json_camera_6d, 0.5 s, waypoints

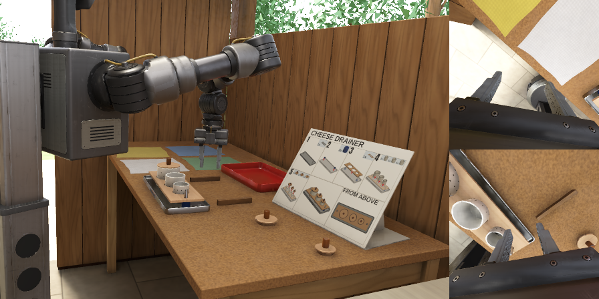R -50 50 1396, -6 98 20, 100 7 -4, 45. L -485 -137 1869, -6 98 20, 79 16 -59, 80. Base. Camera 458, 6 -98 -19
{"right": {"position": [-0.050, 0.050, 1.396], "rotation": [0.050, -0.193, 0.980, 0.997, 0.069, -0.037], "gripper": 0.045}, "left": {"position": [-0.485, -0.137, 1.869], "rotation": [0.612, -0.122, 0.781, 0.788, 0.165, -0.593], "gripper": 0.080}, "base": [0.000, 0.000, 0.000]}

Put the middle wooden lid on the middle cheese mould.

{"right": {"position": [0.091, 0.121, 1.279], "rotation": [0.049, -0.190, 0.981, 0.997, 0.067, -0.037], "gripper": 0.045}, "left": {"position": [-0.486, -0.137, 1.870], "rotation": [0.612, -0.122, 0.781, 0.789, 0.165, -0.593], "gripper": 0.080}, "base": [0.000, 0.000, 0.000]}
